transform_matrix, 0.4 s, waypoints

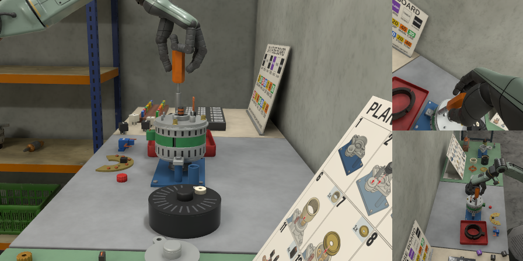R 623 -128 256, -1 0 -100, 82 -58 -1, 34, tips 18 29 149, 31 82 150, 8 83 150, -13 49 78. Base. Camera 237 -950 323, 45 86 -25, 89 -46 2
matrix: 0.577 0.816 -0.009 0.623 0.817 -0.577 -0.001 -0.128 -0.006 -0.007 -1.000 0.256; gripper: 0.034; thumb: 0.018 0.029 0.149; index: 0.031 0.082 0.150; middle: 0.008 0.083 0.150; ring: -0.013 0.049 0.078
base: 0.000 0.000 0.000

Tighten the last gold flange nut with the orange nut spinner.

matrix: 0.027 1.000 -0.004 0.623 1.000 -0.027 0.001 -0.129 0.001 -0.004 -1.000 0.257; thumb: 0.019 0.030 0.149; index: 0.031 0.082 0.149; middle: 0.008 0.082 0.150; ring: -0.013 0.048 0.079
